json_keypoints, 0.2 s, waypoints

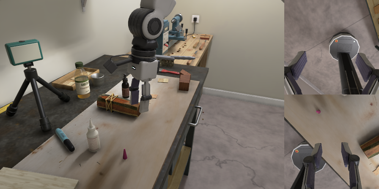R 613 -383 138, 10 -1 -99, 0 -100 1, 40. L 564 248 332, 0 0 -100, 0 -100 0, 96. Camera 881 55 440, -47 -75 -47, -84 54 -1
{"right": {"points": [600.9, -382.1, 257.6, 613.4, -352.9, 138.0, 613.3, -413.3, 138.5]}, "left": {"points": [564.0, 247.3, 452.4, 563.9, 189.6, 332.2, 563.9, 305.6, 332.6]}}

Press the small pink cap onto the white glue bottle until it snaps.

{"right": {"points": [641.5, -360.8, 225.6, 653.4, -330.3, 106.2, 653.4, -390.7, 106.1]}, "left": {"points": [563.7, 247.1, 452.6, 563.6, 189.2, 332.6, 563.6, 305.2, 332.7]}}
